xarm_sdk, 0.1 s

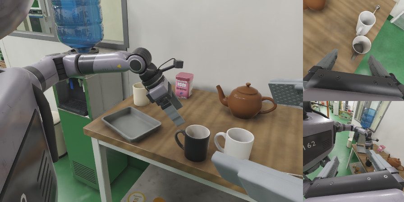R 377 -71 374, -31 91 -27, 82 40 41, 94. L 479 353 143, 54 -21 -81, -35 -94 1, 94. Camera 232 -209 488, 24 86 -44, 96 -27 -1
right.set_servo_cartesian([377.2, -71.3, 374.3, 123.6, -60.5, 168.9])
right.set_gripper_position(850)
left.set_servo_cartesian([479.5, 352.8, 143.4, 179.2, -35.4, -19.8])
left.set_gripper_position(850)

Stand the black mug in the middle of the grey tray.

right.set_servo_cartesian([377.5, -71.3, 374.1, 123.6, -60.5, 168.9])
left.set_servo_cartesian([485.3, 332.4, 137.6, 179.1, -35.4, -20.5])
